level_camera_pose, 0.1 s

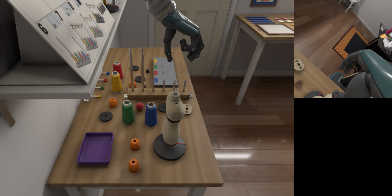R 97 257 505, 1 100 -4, 99 -1 15, 47, tips 15 16 124, 24 78 125, 7 78 125, -10 40 66, -21 39 59. Base. Camera 591, 0 63 77, 100 1 0
R524564376501600496599499515047t500500500i500500500m500500500r500500500l500500500 B500500500

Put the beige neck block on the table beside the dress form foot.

R523565371504600496584499554047
